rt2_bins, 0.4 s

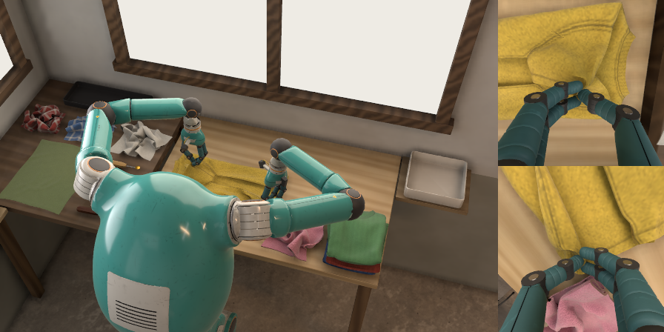R 392 -199 795, -15 9 -99, 86 -48 -17, 0, tips 0 -5 142, 12 6 144, -12 6 144. L 470 119 819, -14 0 -99, 9 100 -1, 0, tips 0 5 142, 12 -6 145, -12 -6 145. Base. Camera -823 -537 2407, 63 21 -75, 30 -95 -2

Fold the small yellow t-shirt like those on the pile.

0 130 128 122 124 113 161 255 128 126 130 128 129 129 128 129 129 139 128 123 128 135 128 254 128 128 128 128 128 128 128 128 128 128 128 128
